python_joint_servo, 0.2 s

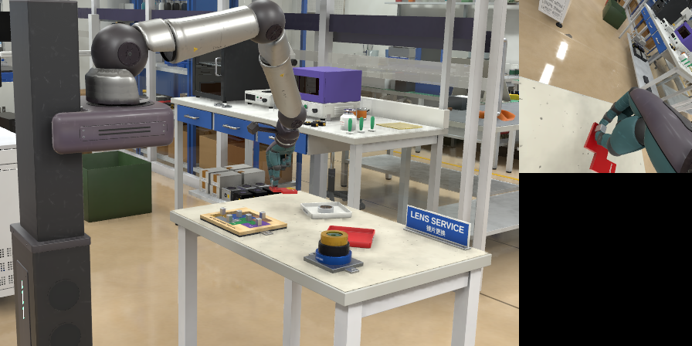R joints 1 79 30 66 13 23 -82, 626 260 68, 0 0 -100, 32 95 0, 1, tips 15 34 124, 16 57 126, 7 44 64, -10 41 58, -21 41 52. Torso joints 858. Base. Camera -517 -1449 544, 53 82 -22, 84 -53 2
arm.servo_j([0.024, 1.381, 0.527, 1.146, 0.218, 0.407, -1.423])
arm.gripper.move(0.001)
arm.move_thumb(0.015, 0.034, 0.124)
arm.move_index(0.016, 0.057, 0.126)
arm.move_middle(0.007, 0.044, 0.064)
arm.move_ring(-0.010, 0.041, 0.058)
arm.move_little(-0.021, 0.041, 0.052)
torso.move(0.858)
base.move(0.000, 0.000, 0.000)

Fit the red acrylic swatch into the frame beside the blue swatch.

arm.servo_j([0.019, 1.268, 0.476, 1.378, 0.341, 0.093, -1.224])
arm.gripper.move(0.000)
arm.move_thumb(0.016, 0.042, 0.122)
arm.move_index(0.017, 0.049, 0.122)
arm.move_middle(0.007, 0.045, 0.063)
arm.move_little(-0.021, 0.042, 0.051)
